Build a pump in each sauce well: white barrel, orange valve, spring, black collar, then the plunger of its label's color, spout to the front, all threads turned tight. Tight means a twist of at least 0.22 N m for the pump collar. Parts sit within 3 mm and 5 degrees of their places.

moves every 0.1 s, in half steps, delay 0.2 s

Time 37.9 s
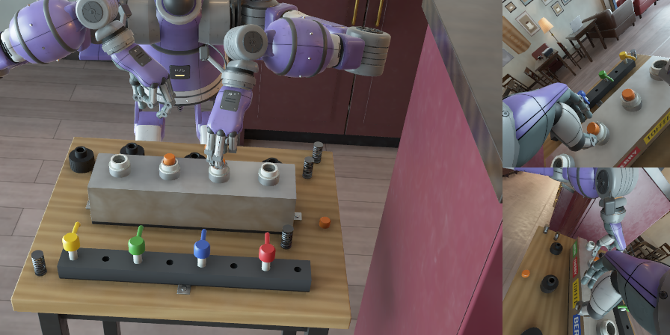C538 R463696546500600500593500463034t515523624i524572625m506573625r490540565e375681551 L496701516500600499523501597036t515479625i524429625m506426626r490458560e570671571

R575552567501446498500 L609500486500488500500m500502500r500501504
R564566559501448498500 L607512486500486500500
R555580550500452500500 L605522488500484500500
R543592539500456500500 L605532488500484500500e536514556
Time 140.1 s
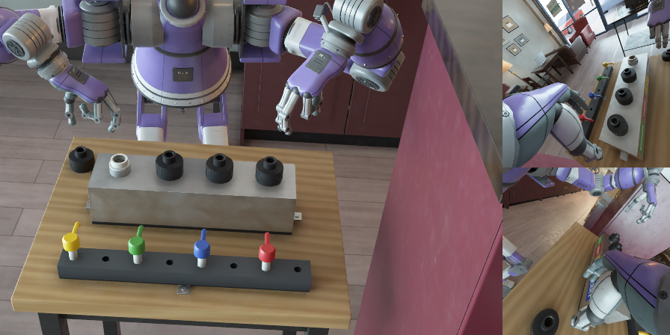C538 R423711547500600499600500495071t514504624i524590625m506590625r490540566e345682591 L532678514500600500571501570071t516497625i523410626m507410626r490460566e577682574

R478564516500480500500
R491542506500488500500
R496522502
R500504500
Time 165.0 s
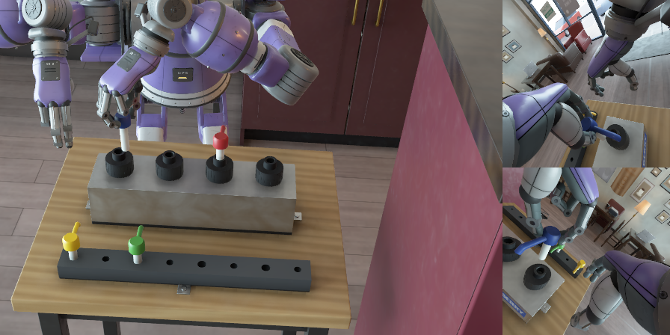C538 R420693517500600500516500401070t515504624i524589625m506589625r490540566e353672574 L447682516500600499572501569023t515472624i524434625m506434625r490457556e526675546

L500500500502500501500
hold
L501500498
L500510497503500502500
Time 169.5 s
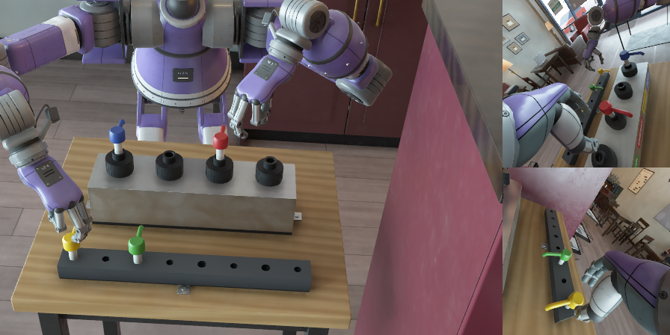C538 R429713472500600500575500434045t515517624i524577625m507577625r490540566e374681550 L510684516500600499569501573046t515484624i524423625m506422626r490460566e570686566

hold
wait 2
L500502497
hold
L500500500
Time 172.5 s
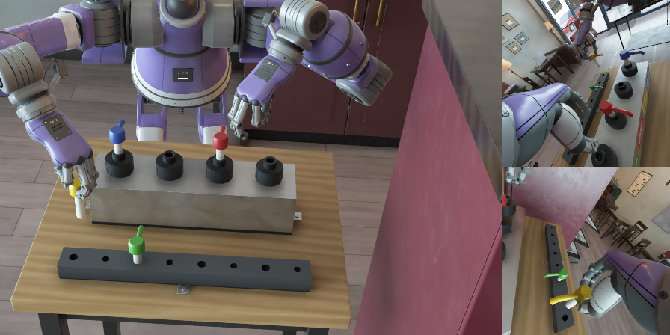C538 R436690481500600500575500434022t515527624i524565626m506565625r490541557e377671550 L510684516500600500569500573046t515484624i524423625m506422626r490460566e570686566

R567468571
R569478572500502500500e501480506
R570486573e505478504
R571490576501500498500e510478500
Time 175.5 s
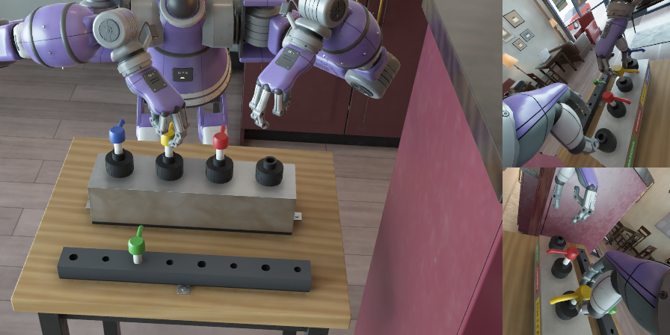C538 R469693517503600499576497435026t515525624i524567626m506567625r489542557e379667549 L524680522500600499564501577046t515484624i524423625m506422626r490460566e579685577

R499456494t500492500i500510500m500509500r500499505 L588502539500488500500e541506572
R491458459r500499505 L569508531500492500500e531508560
R481470421m501503500r500499506 L550510519501494498500e522504548
R474492400500498503500i499500500 L524508508e509500521
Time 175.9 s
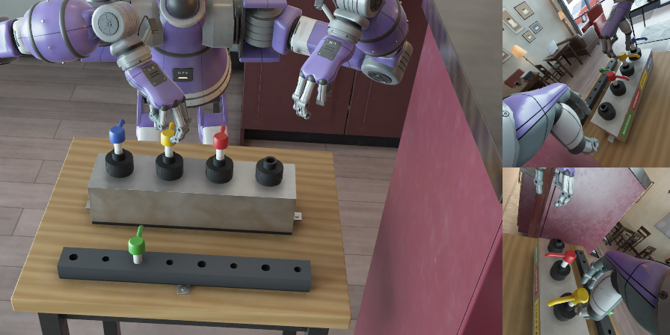C538 R469687515503600499576497435042t515518624i524576626m506575625r490541560e381664549 L543680530499600500557501582046t515484624i524423625m506422626r490460566e588686591

R472506393r501499503
R474522397
R474532400r500500501
R477552409499500502500e525524483 L500500500
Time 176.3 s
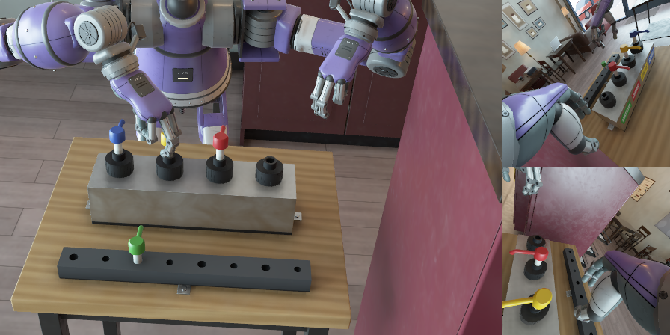C538 R464686494502600500576499435046t515517624i523577626m507577625r490540565e386667545 L548681532500600500555500583046t515484624i524423625m506422626r490460566e589686594

R480568419e525526483
R484584437499500502500
R489592457499500502500
R495580476
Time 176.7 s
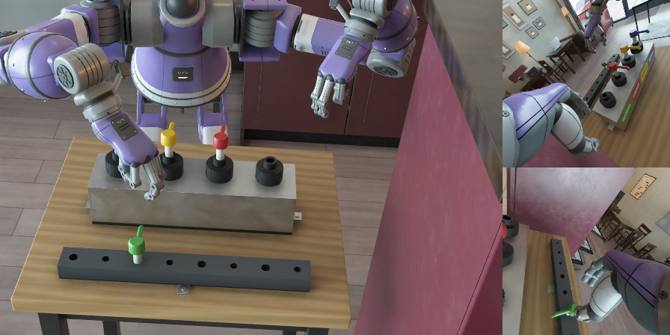C538 R460697476501600500577499436046t515516624i523577626m507577625r490540566e392673541 L548681532500600500555500583046t515484624i524423625m506422626r490460566e589686595

R497562490
R500532497
R500512500
hold
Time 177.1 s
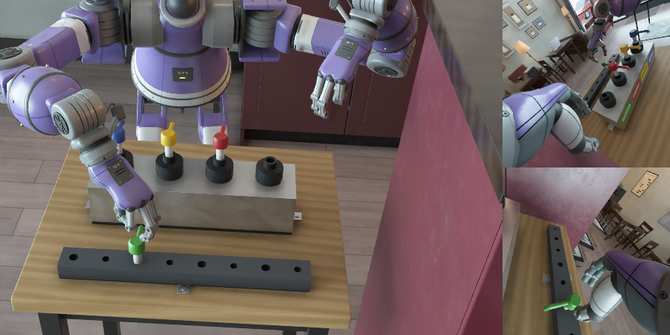C538 R458713472500600500577500436046t515516624i523577626m507577625r490540566e391680541 L547681532500600500555500583046t515484624i524423625m506422626r490460566e589686594

hold
R500514500
R502530501t500503500i500497500m500497500
R500538500t500508500i500491500m500491500
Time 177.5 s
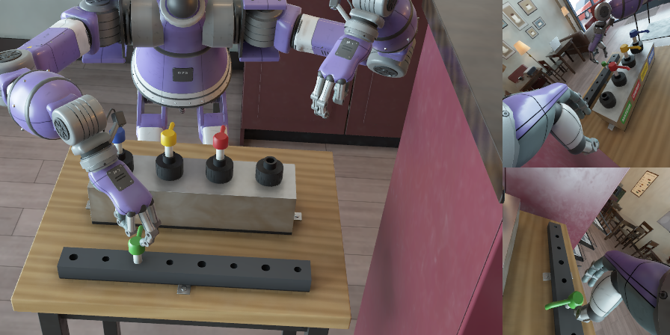C538 R458714472500600500577499436046t515516624i523577626m507577625r490540566e391681541 L547681532500600500555500583046t515484624i524423625m506422626r490460566e589686594

R500534500t500512500i500487500m500488500e498510499
R500524500t500511500i500487500m500488500e497504500
R500514500t500510500i500493500m500494500
Rt500501499i500498499m500499499
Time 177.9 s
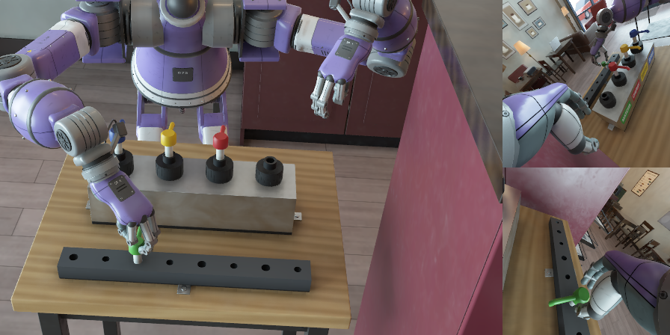C538 R459721472500600500577500436027t515525624i523567626m507567626r490540566e390683541 L547681532500600500555500583046t515484624i524423625m506422626r490460566e589686594

Rt501508497i499496498m499497498r500500498
R500506500502500501500t502515495i499493497m499493496r500500497
Rt502517495
R500502500i499492498m500492498r500500497
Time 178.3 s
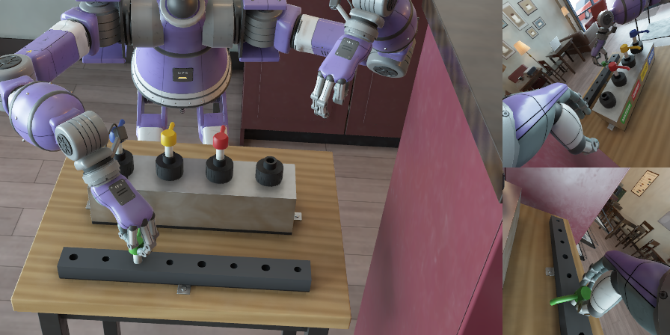C538 R459722472500600500577500436023t515526624i524564625m506565625r490540564e390683541 L548681532500600500555500583046t515484624i524423625m506422626r490460566e589686594

R498498499m500493498r500500497
R498478499i499491498
R500452500r500501497
R503422502
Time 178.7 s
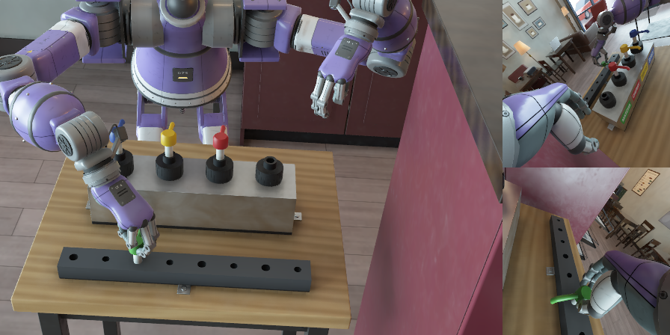C538 R459722472500600500577500436023t515527624i524564625m506565625r490540561e391683541 L547681532500600500555500583046t515484624i524423625m506422626r490460566e589686594

R508408506
R521404515r500501497e518446499
R536408526
R553416539
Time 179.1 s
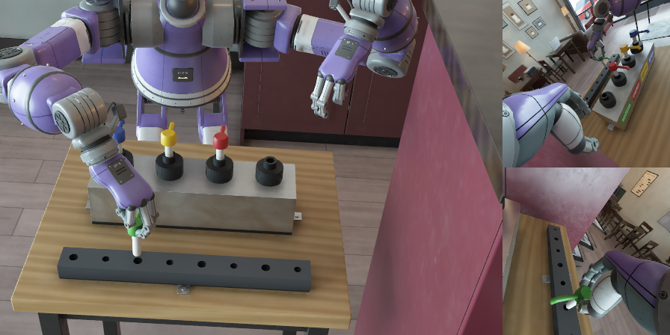C538 R460705473500600500577500436022t515527624i524564626m506565625r490541559e393674540 L547681532500600500555500583046t515484624i524423625m506422626r490460566e589686594

R566430546
R574448551
R579460555
R582470557498500499500e536470499
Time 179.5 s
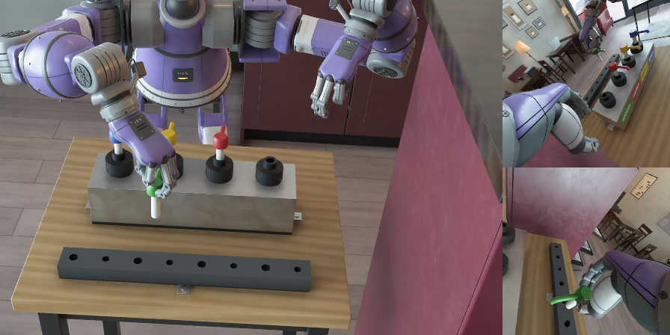C538 R471689481500600500577500436022t515527624i524564626m506565625r490542556e400666540 L548681532500600500555500583046t515484624i524423625m506422626r490460566e589686594

R585476560e540468499
R584484559
R585488560
R587492561
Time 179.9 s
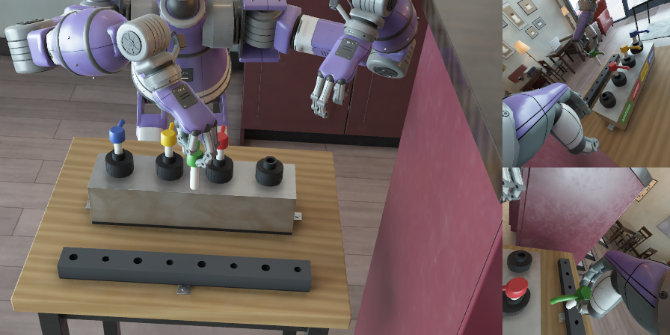C538 R489683493500600499577499436022t515527624i524564626m506565625r490542556e408660540 L547681532500600500555500583046t515484624i524423625m506422626r490460566e589686594

R587496561
R585498560e558480505
R584502559e560476509
R566508546
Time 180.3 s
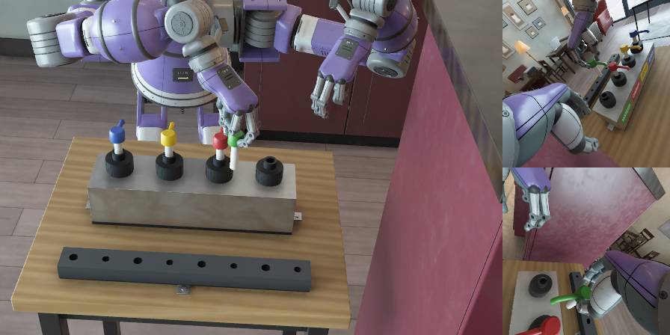C538 R507681506500600499577499436022t515527624i524564626m506565625r490542556e420656540 L547681532500600500555500583046t515484624i524423625m506422626r490460566e589686594

R546510531500500497500
R523508517
hold
hold
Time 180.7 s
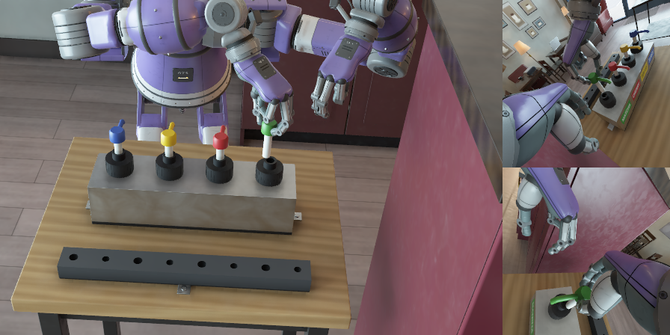C538 R519683515501600499576499436022t515527624i524564626m506565625r490542556e428654542 L548681532500600500555500583046t515484624i524423625m506422626r490460566e589686594

hold
hold
R501510498501498498500
R501520498
R501526498503498500500
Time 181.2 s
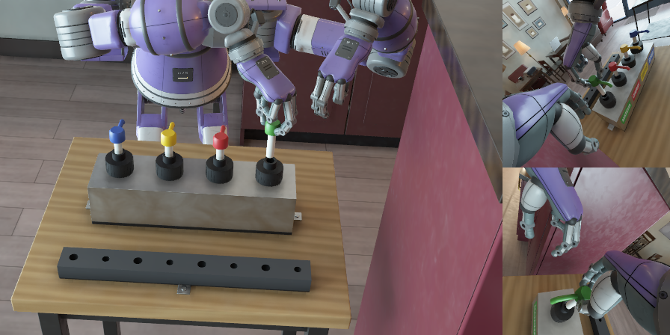C538 R520683516502600499577498436022t515527624i524564626m506565625r490542556e428655541 L548681532500600500555500583046t515484624i524423625m506422626r490460566e589686594

R501530498
R500536500
R500538500
R500526500
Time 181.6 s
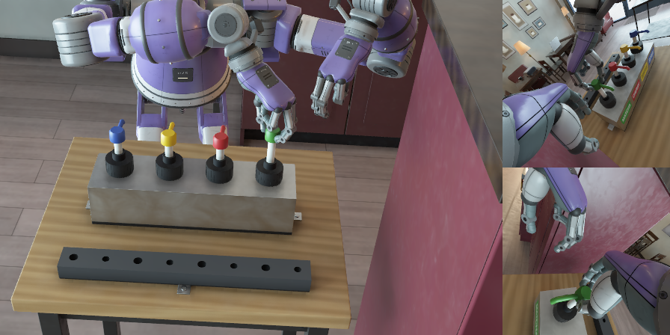C538 R520689515502600501577499437022t515527624i524564626m506565625r490542556e427658540 L548681532500600500555500583046t515484624i524423625m506422626r490460566e589686594

Ri498491497r500501500
hold
R498504499500500500500
hold
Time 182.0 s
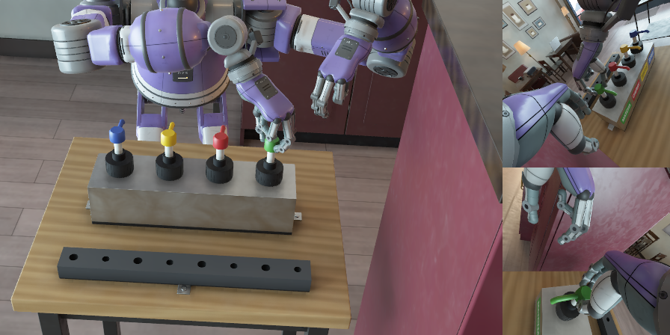C538 R520693515502600500577499437022t515527624i524564625m506565625r490543556e426660539 L547681532500600500555500583046t515484624i524423625m506422626r490460566e589686594

Rt501512497i499493498m500495498
R500502500t500504499i500498499m500498499
Rt500499500i500501500m500501500
Rt500499500i500501500m500501500
Rt500498500i500502500m500502500
R500500500t500498500i500503500m500503500
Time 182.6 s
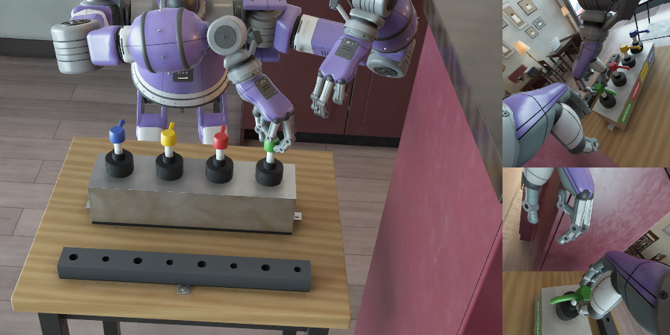C538 R520693515502600500577498437026t515525624i524565625m506566625r490543556e426660539 L548681532500600500555500583046t515484624i524423625m506422626r490460566e589686594

R500496500t500494500i500507500m500507500r500499501
R500474500t500492500i500511500m500509500r500499505
R496452499t500494500m500508500r500499505
R468440496r500499505e477468511
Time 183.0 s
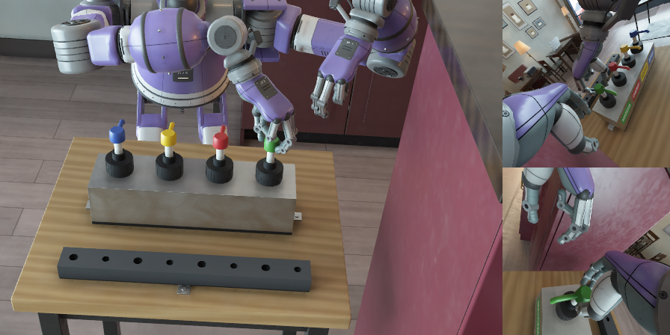C538 R520691515502600501577499437038t515520624i524572625m506573625r490542558e426659539 L547681532500600500555500583046t515484624i524423625m506422626r490460566e589686594

R435440490r500499505
R416452473r500499504
R409468458500500503500r500499503
R401484470
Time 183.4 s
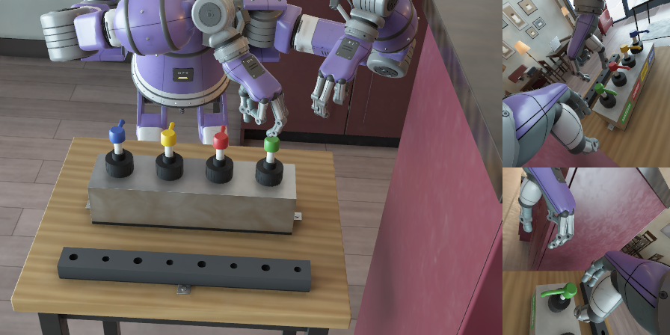C538 R509680513502600500577498437046t515517624i524577625m506577625r490541564e418655541 L547681532500600500555500583046t515484624i524423625m506422626r490460566e589686594

R398490495e412506512
R397494522e403506521
R399496540e403506528
R403498551
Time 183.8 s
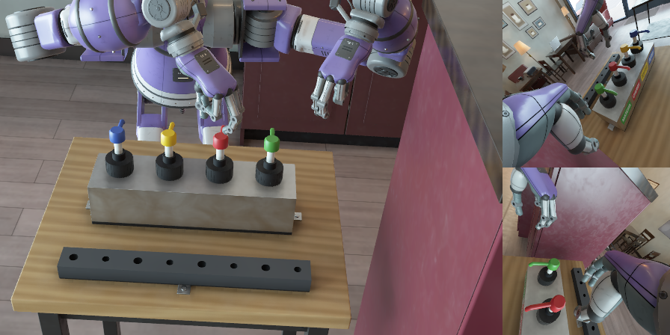C538 R485677512501600500577499437046t515517624i524577625m506577625r490540566e400656543 L547681532500600500555500583046t515484624i524423625m506422626r490460566e589686594

R409498557500500503500
R409498560
R408498562
R408500562
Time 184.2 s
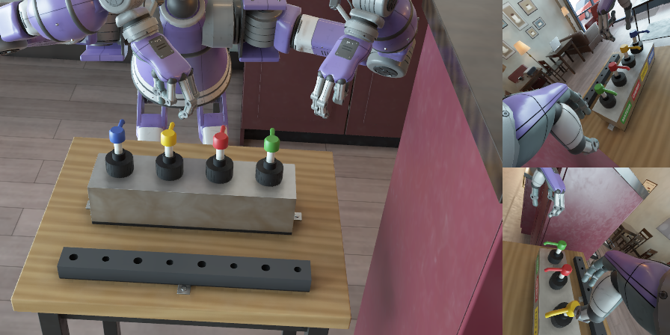C538 R467677522501600499577499437046t515517624i524577625m506577625r490540566e381659551 L548681532500600500555500583046t515484624i524423625m506422626r490460566e589686594

R410500558e421516564
R409500557
R409502553
R425508539
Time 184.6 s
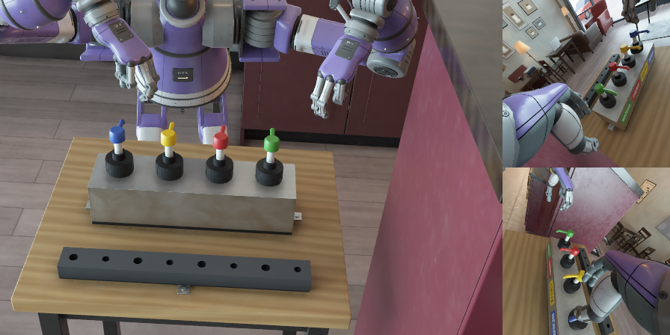C538 R448677534501600499577499437046t515517624i524577625m506577625r490540566e363663564 L548681532500600500555500583046t515484624i524423625m506422626r490460566e589686594

R446510523
R473506510
R490502503
hold
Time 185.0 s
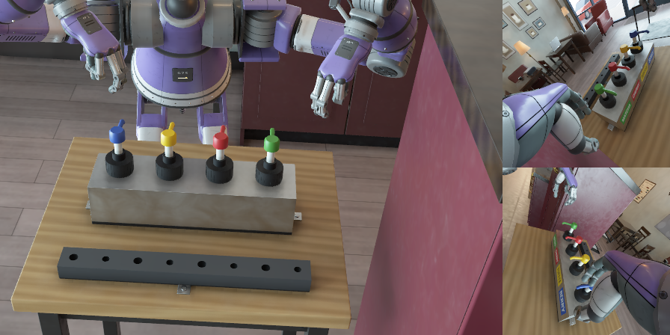C538 R435678540501600499577499437046t515517624i524577625m506577625r490540566e355668574 L547681532500600500555500583046t515484624i524423625m506422626r490460566e589686594

hold
hold
hold
hold
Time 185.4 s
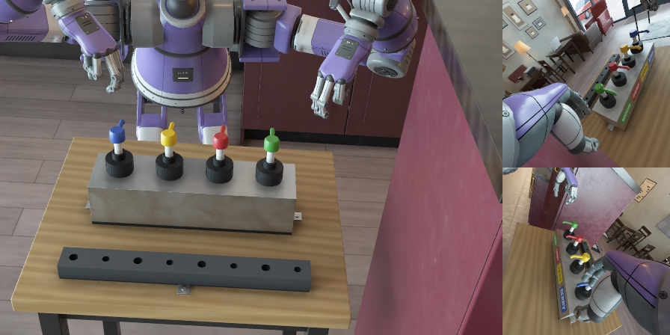C538 R435678540500600500577500437046t515517624i524577625m506577625r490540566e355668574 L547681532500600500555500583046t515484624i524423625m506422626r490460566e589686594

hold
hold
hold
hold
